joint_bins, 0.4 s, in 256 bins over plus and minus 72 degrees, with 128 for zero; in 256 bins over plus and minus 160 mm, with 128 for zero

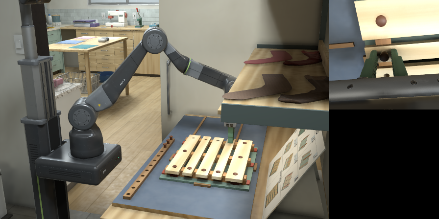R joints -18 52 61 0 67 19, 668 134 67, -1 0 -100, -1 -100 0, 24. Torso joints 444. Base. Camera 858 -1387 685, -29 91 -30, 96 30 -2

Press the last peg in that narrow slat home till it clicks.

128 126 127 128 131 128 57 128 128 128 128
